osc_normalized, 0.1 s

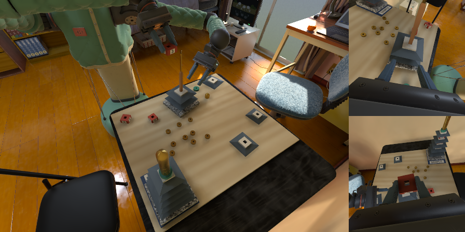R 601 381 1056, 65 35 -67, 47 -88 0, 42. L 549 503 851, 39 -63 -67, -85 -53 0, 57. Camera 1132 310 1319, -63 9 -77, 19 98 -4

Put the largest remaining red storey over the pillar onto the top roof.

[-0.009, 0.069, 0.010, 0.000, 0.001, 0.026, 0.34, -0.076, 0.118, -0.011, -0.001, 0.001, 0.016, -0.05]
